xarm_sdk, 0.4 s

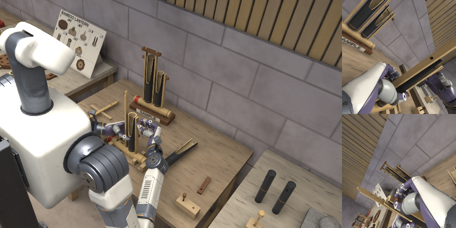R 475 1 259, 6 100 1, 100 -6 0, 6, tips 14 35 124, 21 56 125, 4 56 125, -12 70 122, -28 71 109. L 481 54 145, -5 -100 0, -100 5 0, 33, tips 16 -19 126, 20 -66 125, 3 -67 125, -12 -84 122, -27 -86 109. Base. Camera -249 -607 1133, 64 41 -65, 61 -79 10
right.set_servo_cartesian([474.5, 1.0, 259.4, -28.2, -89.4, -65.1])
right.set_gripper_position(53)
right.move_thumb(14.3, 35.1, 124.1)
right.move_index(21.0, 55.9, 125.4)
right.move_middle(3.8, 56.3, 124.5)
right.move_ring(-12.4, 69.7, 121.9)
right.move_little(-27.6, 71.5, 109.1)
left.set_servo_cartesian([480.8, 53.6, 145.1, 50.3, -89.7, 37.0])
left.set_gripper_position(290)
left.move_thumb(16.2, -18.6, 125.6)
left.move_index(20.4, -66.2, 125.1)
left.move_middle(3.1, -66.5, 124.9)
left.move_ring(-12.4, -84.2, 122.1)
left.move_little(-27.5, -85.5, 109.0)
base.move(0.0, 0.0, 0.0)

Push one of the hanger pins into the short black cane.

right.set_servo_cartesian([474.4, 4.2, 259.3, -27.1, -89.5, -66.2])
right.set_gripper_position(0)
right.move_thumb(14.4, 45.5, 120.9)
right.move_index(20.5, 50.7, 123.5)
right.move_middle(4.4, 49.2, 120.9)
right.move_little(-27.5, 71.5, 109.1)
left.set_servo_cartesian([480.6, 54.1, 145.1, 56.7, -89.7, 30.6])
left.set_gripper_position(158)
left.move_thumb(16.9, -27.2, 124.6)
left.move_index(20.3, -61.5, 123.9)
left.move_middle(3.1, -61.3, 124.0)
left.move_ring(-12.4, -84.0, 122.1)
left.move_little(-27.5, -85.6, 109.0)
base.move(0.0, -0.1, 0.0)
